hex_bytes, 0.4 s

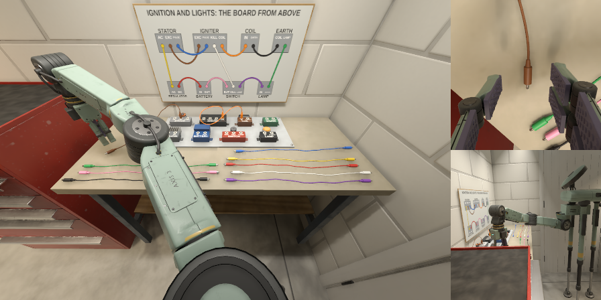R -477 366 471, 0 100 0, 77 0 -64, 50. Base. Head 0 43. Camera 443, 0 68 73, 100 0 0

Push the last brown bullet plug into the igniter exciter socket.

80F81CA338087FC834C95800800800800800
